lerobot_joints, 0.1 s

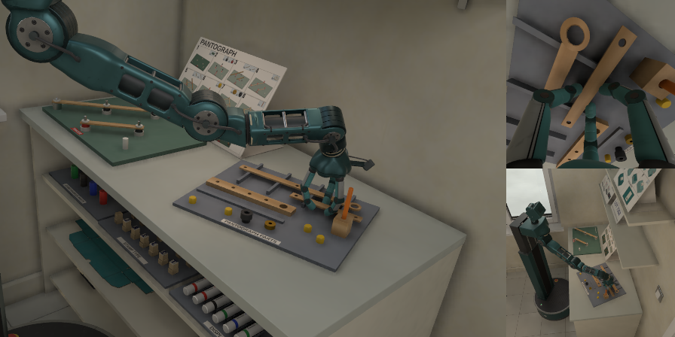R joints 11 59 39 33 -75 123, 696 -59 810, 0 0 -100, -72 -69 0, 30, tips 0 -24 154, 20 12 153, -20 12 153. Torso joints 551. Base. Camera 163 -1002 1393, 31 85 -43, 95 -28 12
{"j1.pos": 10.7, "j2.pos": 59.1, "j3.pos": 38.7, "j4.pos": 32.7, "j5.pos": -74.5, "j6.pos": 123.3, "grip.pos": 21, "thumb_x.pos": 0.0, "thumb_y.pos": -23.9, "thumb_z.pos": 153.5, "index_x.pos": 20.3, "index_y.pos": 11.7, "index_z.pos": 153.5, "middle_x.pos": -20.2, "middle_y.pos": 11.7, "middle_z.pos": 153.4, "t1.pos": 551.3, "forward.pos": 0.0, "left.pos": 0.0, "turn_left.pos": 0.0}

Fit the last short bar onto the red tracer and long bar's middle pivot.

{"j1.pos": 10.7, "j2.pos": 59.1, "j3.pos": 38.5, "j4.pos": 32.7, "j5.pos": -74.5, "j6.pos": 123.2, "grip.pos": 10, "thumb_x.pos": 0.0, "thumb_y.pos": -17.9, "thumb_z.pos": 150.5, "index_x.pos": 14.3, "index_y.pos": 8.7, "index_z.pos": 150.5, "middle_x.pos": -14.2, "middle_y.pos": 8.7, "middle_z.pos": 150.4, "t1.pos": 551.3, "forward.pos": -0.1, "left.pos": 0.0, "turn_left.pos": 0.0}
